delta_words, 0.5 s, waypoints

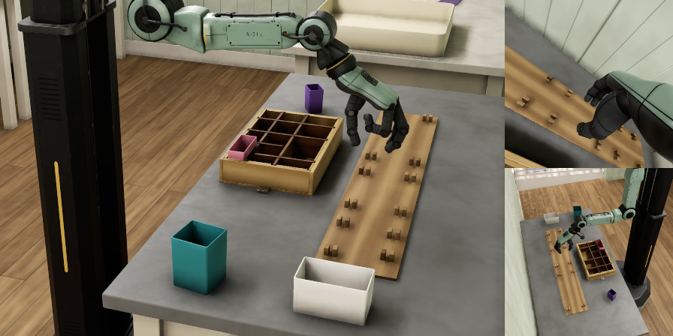R 265 644 1519, 2 100 -1, 95 -2 -30, 52, tips 19 20 149, 31 92 150, 8 92 150, -14 49 80. Base. Camera 748, 1 42 91, 100 -2 0

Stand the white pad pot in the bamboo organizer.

R left 3 up 5 near 91 tipnear 2 cw 17 tipright 8 open 34t500481500i500519500m500518500r500500499
